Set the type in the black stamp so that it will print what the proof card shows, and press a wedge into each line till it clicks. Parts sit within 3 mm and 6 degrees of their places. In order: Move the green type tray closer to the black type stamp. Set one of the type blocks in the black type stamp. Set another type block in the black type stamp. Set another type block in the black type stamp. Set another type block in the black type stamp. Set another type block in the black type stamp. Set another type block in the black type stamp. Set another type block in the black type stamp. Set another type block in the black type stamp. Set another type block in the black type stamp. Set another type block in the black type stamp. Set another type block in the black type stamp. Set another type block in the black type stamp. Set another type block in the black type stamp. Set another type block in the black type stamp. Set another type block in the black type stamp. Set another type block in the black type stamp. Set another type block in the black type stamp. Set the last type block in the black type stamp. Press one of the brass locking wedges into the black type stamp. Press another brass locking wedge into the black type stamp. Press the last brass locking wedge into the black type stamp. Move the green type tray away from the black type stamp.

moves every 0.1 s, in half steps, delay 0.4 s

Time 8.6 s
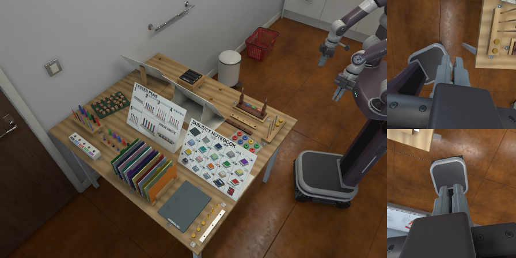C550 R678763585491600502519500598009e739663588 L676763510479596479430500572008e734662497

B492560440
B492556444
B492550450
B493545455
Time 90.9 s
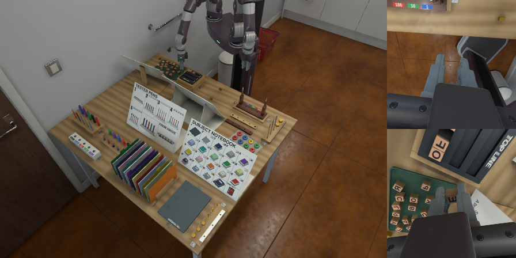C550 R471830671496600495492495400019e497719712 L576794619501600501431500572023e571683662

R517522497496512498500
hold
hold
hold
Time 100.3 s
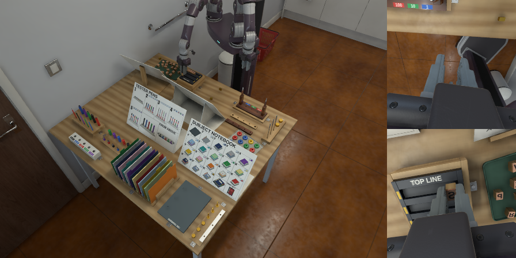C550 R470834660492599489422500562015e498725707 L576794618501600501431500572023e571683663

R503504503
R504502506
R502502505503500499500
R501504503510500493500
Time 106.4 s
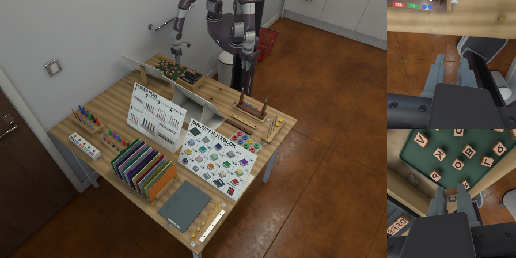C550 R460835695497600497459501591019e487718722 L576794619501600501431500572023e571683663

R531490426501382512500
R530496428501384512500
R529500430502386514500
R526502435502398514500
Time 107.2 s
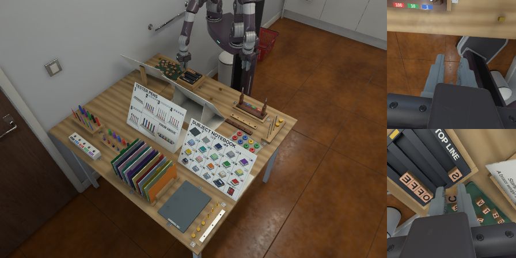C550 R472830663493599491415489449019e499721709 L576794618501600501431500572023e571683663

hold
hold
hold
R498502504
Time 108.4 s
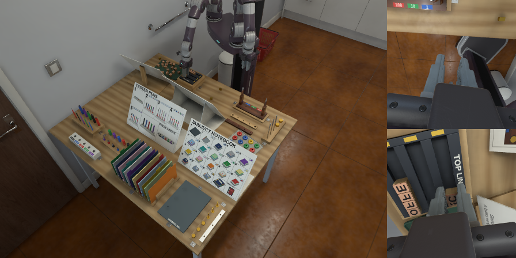C550 R474837657491599489438486423019e500727705 L576794619501600501431500572023e571683663

R499504502511500490500
R500506500514500489500
R500506500513500490500
R497504503508500492500
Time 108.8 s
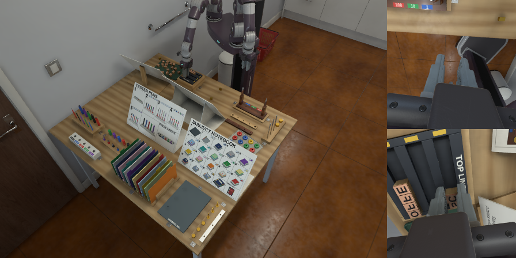C550 R475838657492599490438487422019e500728705 L576794619501600501431500572023e571683663

R493502506
R495500507
R498498505
hold
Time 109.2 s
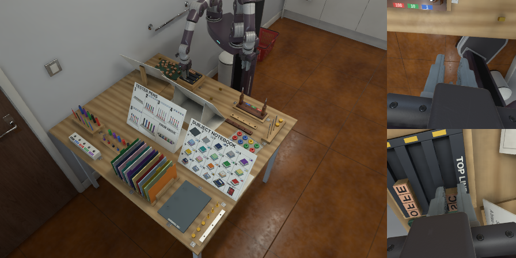C550 R474839657499600499438499422019e498733702 L576794618501600501431500572023e571683663

R498498504
R498498504501500503510
R498498504501500503506
R498498504500500500500
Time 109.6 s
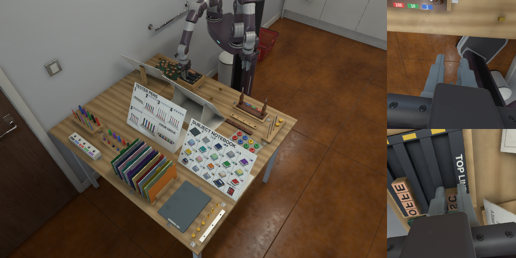C550 R474840658501600499438500422019e497734702 L576794618501600501431500572023e571683663

R499484502
R501462503
R488454512500514500500
R468462527500538500500
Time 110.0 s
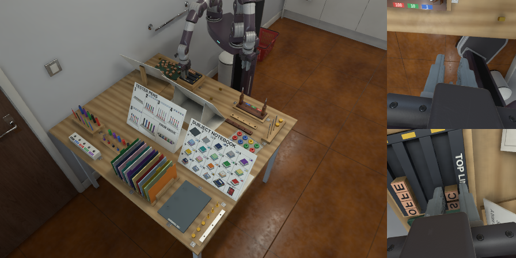C550 R473840658500600500438500422025e497734702 L576794619501600501431500572023e571682663

R442482547500564500500
R422500562500586500500
R409514571503600499500
R408520571503602499500
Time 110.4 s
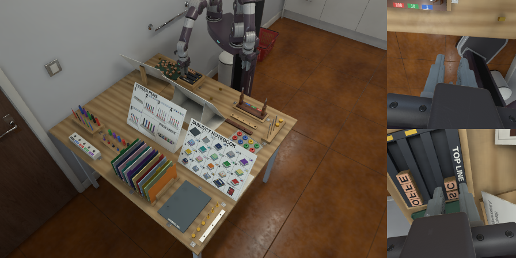C550 R471833659500600500432500427025e497730704 L576794618501600501431500572023e571683663

R408524571500604500500
R411526572500604500500
R415526569502600501500
R416526566502596501500
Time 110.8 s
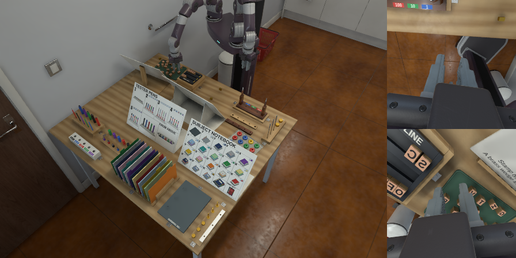C550 R455834671500600500402500480025e488728711 L576793619501600501431500572023e571683663

R433526551501574503500
R459526532499544502500
R484520517499522502500
R495508507
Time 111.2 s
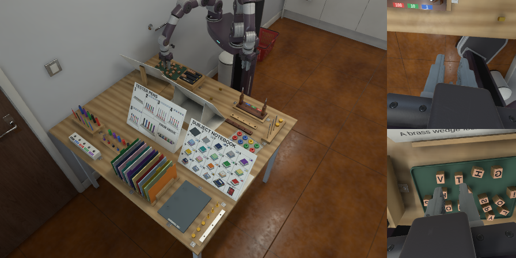C550 R439839684501600500410501544025e477734718 L576794619501600501431500572023e571683663

hold
hold
R501502503
R501514503
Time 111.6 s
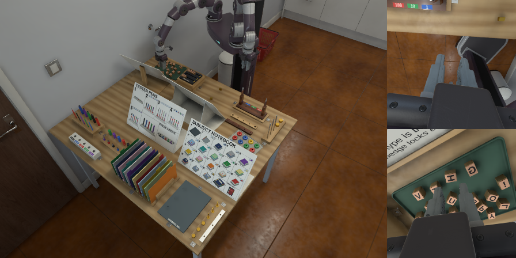C550 R429844691500600500433500575025e471740722 L576793619501600501431500572023e571683663

R499528502500498500500
R500534500
R502532501
R501526503
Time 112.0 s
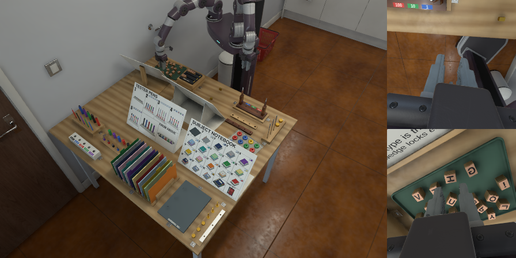C550 R429844691500600500433500574025e471740722 L576794619501600501431500572023e571683663

R501518503
R501510503
R501502503500500500488
hold
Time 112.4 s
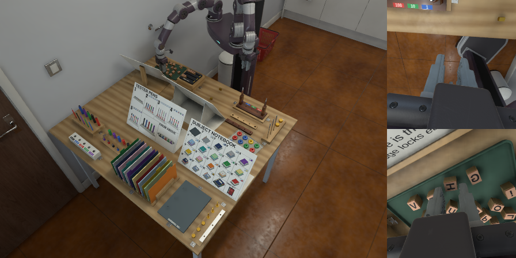C550 R429852691500600500433500574025e470746721 L576794618501600501431500572023e571683663

hold
hold
R502496501500500500493
R502484501500500500504
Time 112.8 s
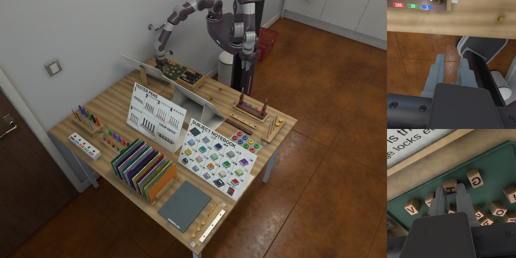C550 R429854691500600500433500574019e469748721 L576794619501600501431500572023e571683663

R501470503
R501456503
R502446501500502500500
R515444491498510499500
R531444479497524501500
R556454462497544501500
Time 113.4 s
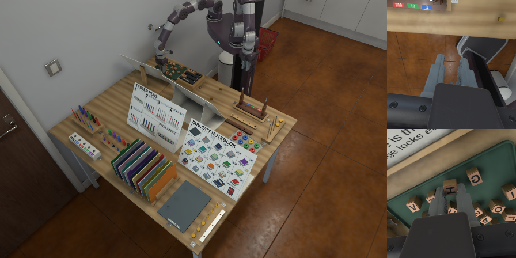C550 R429851691500600500433500574019e470746721 L576794618501600501431500572023e571683663

R579464445495562502500
R589468437493570501500
R592470436492572499500
R590474435490572498500
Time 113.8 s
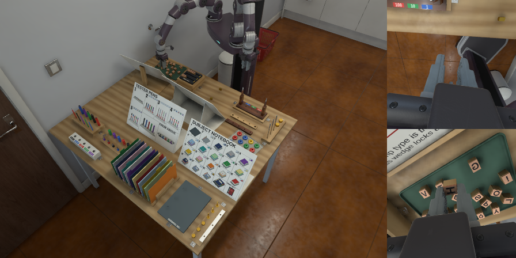C550 R432840689499600499439500579019e473736721 L576794619501600501431500572023e571683662

R593478434490574498500
R593484434490574498500
R592490436490572498500
R588498439488568497500
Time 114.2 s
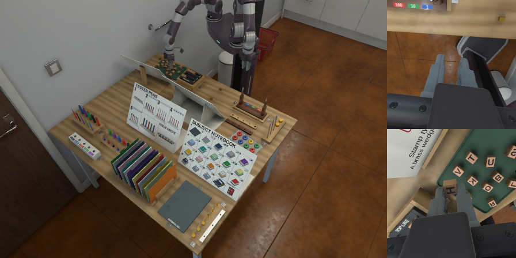C550 R449833676496600496482503598019e484727715 L576794618501600501431500572023e571683663

R579508445488560497500
R553520464493540497500
R524526485496520498500
R506520496
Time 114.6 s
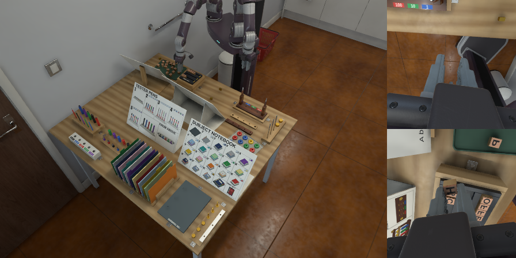C550 R465830664493600493528509596019e497723709 L576794619501600501431500572023e571683663

hold
hold
hold
hold
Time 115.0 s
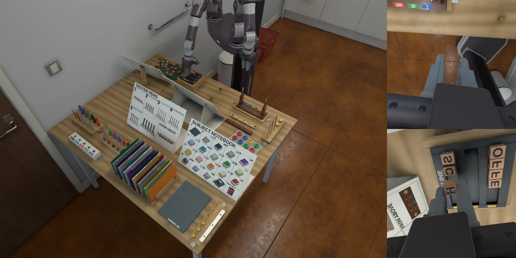C550 R479833654491599490561513578019e503726704 L576794618501600501431500572023e571683663

R499502502
R499508502
R499510502
R499510502
R499510502
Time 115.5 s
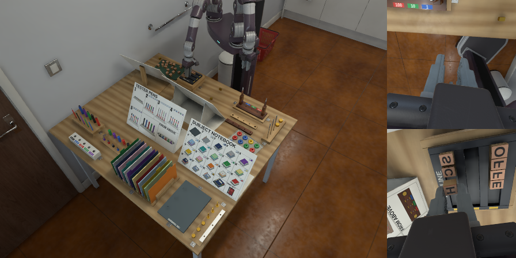C550 R479835654491599489561514578019e503727704 L576794619501600501431500572023e571683663

R500506504
R504502506
R504500506501502498500
R501502503507500494500
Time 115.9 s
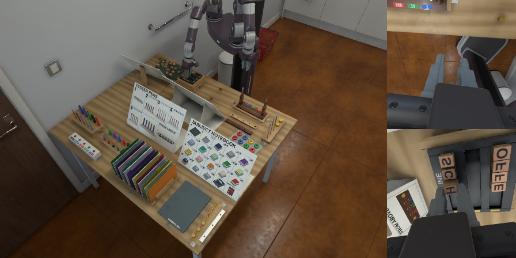C550 R478836654491599490561514578019e503728703 L576794619501600501431500572023e571683663

R499506502511500490500
R500508500514500489500
R500508500511500490500
R497504503507500494500
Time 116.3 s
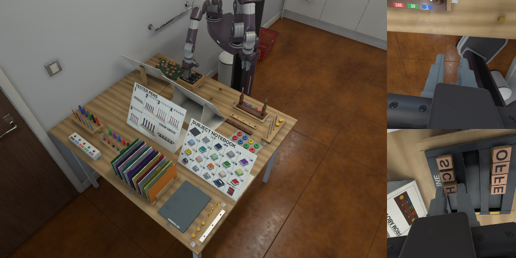C550 R479838654491599490562513578019e503729703 L576794619501600501431500572023e571683663

R494500508503500497500
R494498508
hold
hold
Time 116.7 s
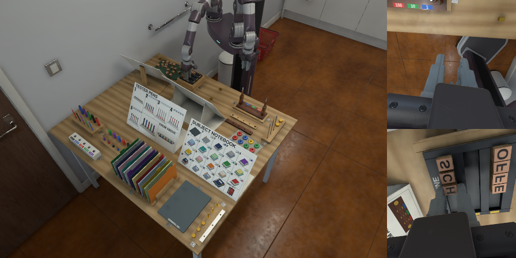C550 R478839654499600499562502578019e500734701 L576794618501600501431500572023e571683663

R501498503500500500510
R501498503500500500506
hold
hold
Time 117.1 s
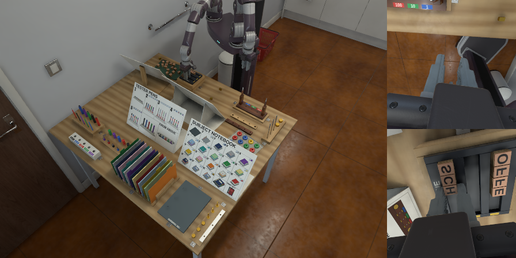C550 R477840655500600500562500578019e499735701 L576794619501600501431500572023e571683663

hold
R501482503
R501460503
R493452516499498502500
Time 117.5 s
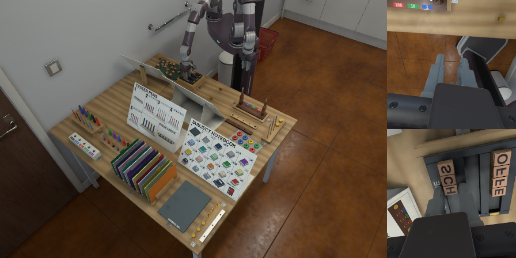C550 R477840655500600501562499578025e499735701 L576794618501600501431500572023e571683663

R480462539500494500500
R464482567500492500500
R452498588500490500500
R447510599500486500500
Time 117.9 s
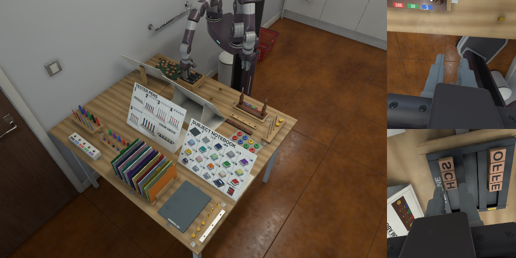C550 R477835655500600500562500578025e500732702 L576794618501600501431500572023e571683663

R447516601500486500500
R447522601502486501500
R447526599502486501500
R452530595502488501500
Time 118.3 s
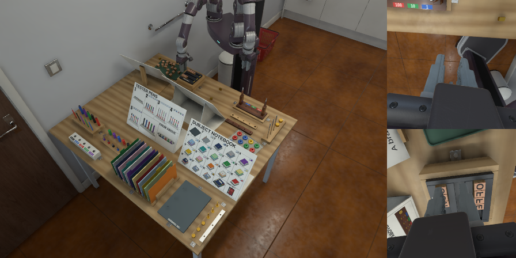C550 R469832669500600500557500582025e496724709 L576794619501600501431500572023e571683663

R454532589502488501500
R466532568502492501500
R480530539502496501500
R493520516501498503500
